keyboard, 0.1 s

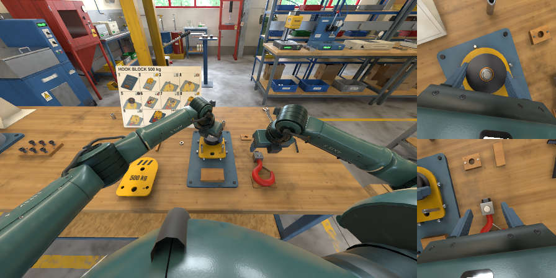R 206 399 362, 0 93 38, 100 0 1, 64. L 18 433 468, 20 92 34, 84 2 -55, 77. Base. Head -11 44. Camera 1337, 0 69 72, 100 0 0

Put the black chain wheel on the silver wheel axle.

L> a1 s1 x11
